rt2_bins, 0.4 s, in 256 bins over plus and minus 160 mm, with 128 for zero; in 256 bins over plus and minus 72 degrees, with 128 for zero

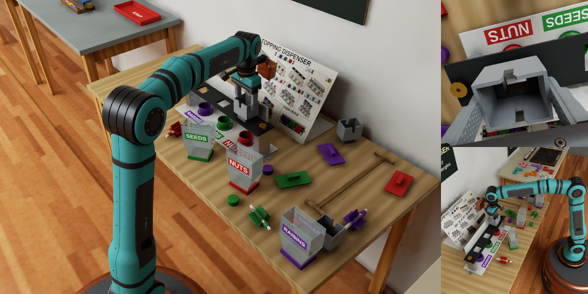R 690 288 192, 0 0 -100, -7 100 0, 73. Base. Camera -52 -683 1000, 41 65 -64, 82 -56 -4

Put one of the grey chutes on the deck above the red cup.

0 128 128 120 128 128 128 108 128 128 128
